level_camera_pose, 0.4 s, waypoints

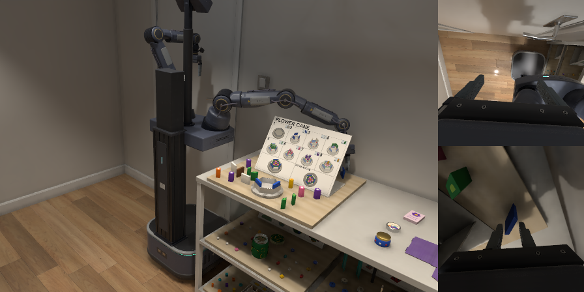R 671 710 1584, 10 94 -33, 95 0 30, 33. L -158 376 2310, 0 100 0, 74 0 -67, 110. Base. Camera 776, 1 36 93, 100 -4 0
R668677646510594467595500530033 L461594828500600500574500433110 B500500500

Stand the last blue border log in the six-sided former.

R668677646510594467595500530008 L461594827500600500574500433110
